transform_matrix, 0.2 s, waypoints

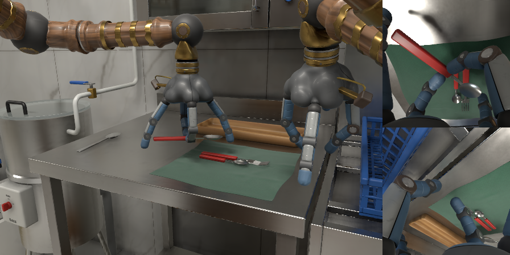R 579 -341 98, 26 0 -97, 1 100 0, 30, tips 0 -25 179, 146 0 157, 0 25 179, -146 0 157. L 612 -14 54, -1 1 -100, 79 62 0, 11, tips 0 15 161, 116 0 177, 0 -16 161, -116 0 177. Camera -116 -412 321, 85 45 -27, 46 -89 -3
right matrix: -0.967 0.006 0.255 0.579 0.006 1.000 -0.003 -0.341 -0.255 -0.001 -0.967 0.098; gripper: 0.030; thumb: 0.000 -0.025 0.179; index: 0.146 0.000 0.157; middle: 0.000 0.025 0.179; ring: -0.146 0.000 0.157
left matrix: -0.618 0.786 -0.011 0.612 0.786 0.618 0.011 -0.014 0.015 -0.002 -1.000 0.054; gripper: 0.011; thumb: 0.000 0.015 0.161; index: 0.116 0.000 0.177; middle: 0.000 -0.016 0.161; ring: -0.116 0.000 0.177

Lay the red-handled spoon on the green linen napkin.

right matrix: -0.967 0.006 0.255 0.579 0.005 1.000 -0.002 -0.341 -0.256 -0.001 -0.967 0.098; thumb: 0.000 -0.025 0.178; index: 0.146 0.000 0.158; middle: 0.000 0.025 0.178; ring: -0.146 0.000 0.158
left matrix: -0.393 0.919 -0.001 0.625 0.919 0.393 0.002 -0.061 0.002 0.000 -1.000 0.054; gripper: 0.000; thumb: 0.000 0.011 0.158; index: 0.117 0.000 0.177; middle: 0.000 -0.008 0.156; ring: -0.115 0.000 0.177
